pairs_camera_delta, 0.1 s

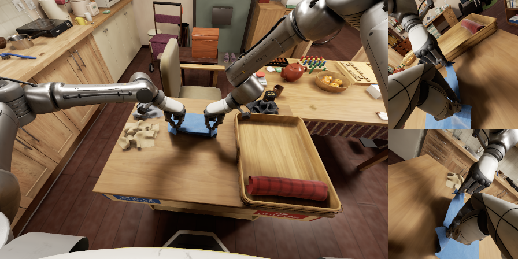R 82 -10 701, 0 62 78, -99 -11 10, 0, tips 18 47 134, 17 62 136, 7 48 67, -11 46 60. L -78 -17 706, 0 63 78, -100 1 -2, 0, tips 17 -40 135, 18 -55 135, 7 -48 68, -11 -47 60. Base. Camera 638, 0 -63 -78

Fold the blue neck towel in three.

R: position x=-1 y=+27 z=-2 rotation rx=-0.1 ry=-0.1 rz=+0.0 grip=+1 thumb thumb_x=+5 thumb_y=+36 thumb_z=-20 index index_x=+7 index_y=-38 index_z=-21 middle middle_x=+0 middle_y=+0 middle_z=+0 ring ring_x=+0 ring_y=-1 ring_z=+0 | L: position x=-2 y=+28 z=-1 rotation rx=-0.1 ry=+0.1 rz=+0.0 grip=+1 thumb thumb_x=+5 thumb_y=-39 thumb_z=-20 index index_x=+8 index_y=+37 index_z=-23 middle middle_x=+0 middle_y=+0 middle_z=+1 ring ring_x=+0 ring_y=+0 ring_z=+0 | base forward=+0 left=+0 turn_left=+0.0
